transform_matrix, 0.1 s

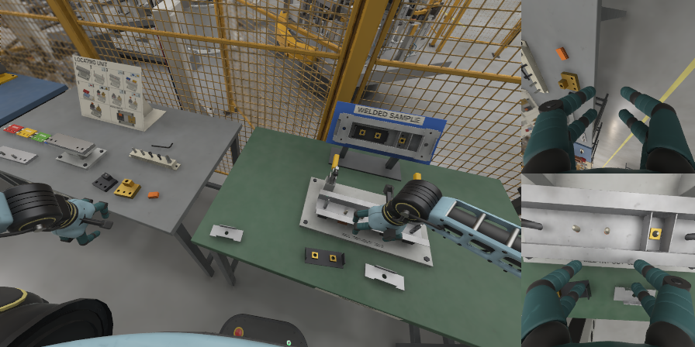R 432 -274 928, 17 -2 -99, -11 -99 1, 69, tips 19 -43 131, 19 42 131, -19 42 131, -19 -42 131. L 301 501 990, 27 30 -91, -96 4 -27, 32, tips 19 24 131, 19 -24 131, -19 -24 131, -19 24 131. Base. Camera 127 12 1505, 63 10 -77, 15 -99 0
right matrix: 0.980 -0.105 0.167 0.432 -0.103 -0.994 -0.025 -0.274 0.169 0.007 -0.986 0.928; gripper: 0.069; thumb: 0.019 -0.043 0.131; index: 0.019 0.042 0.131; middle: -0.019 0.042 0.131; ring: -0.019 -0.042 0.131
left matrix: 0.041 -0.963 0.267 0.301 -0.952 0.043 0.303 0.501 -0.303 -0.267 -0.915 0.990; gripper: 0.032; thumb: 0.019 0.024 0.131; index: 0.019 -0.024 0.131; middle: -0.019 -0.024 0.131; ring: -0.019 0.024 0.131
base: 0.000 0.000 0.000

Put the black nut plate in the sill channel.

right matrix: 0.992 -0.045 0.119 0.393 -0.046 -0.999 0.011 -0.209 0.118 -0.017 -0.993 0.921; index: 0.019 0.043 0.131; middle: -0.019 0.043 0.131
left matrix: 0.041 -0.963 0.267 0.302 -0.952 0.043 0.303 0.501 -0.303 -0.266 -0.915 0.990; middle: -0.019 -0.023 0.131; ring: -0.019 0.024 0.130
